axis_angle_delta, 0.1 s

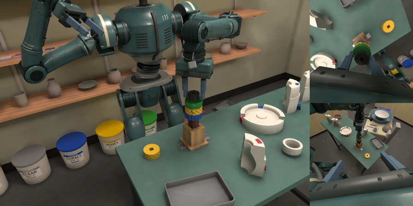R 284 -288 417, 56 54 -63, 80 -55 24, 110. L 512 -33 206, 0 -1 -100, -75 -66 0, 47. Base. Camera 1102 -405 580, -81 31 -50, 40 91 -8

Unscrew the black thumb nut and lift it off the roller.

right position: 0.0 0.0 0.0
left position: 0.0 0.0 0.0; rotation: -0.16 -0.11 -0.98 0.1; gripper: 3.3
base: 0.0 0.0 0.0
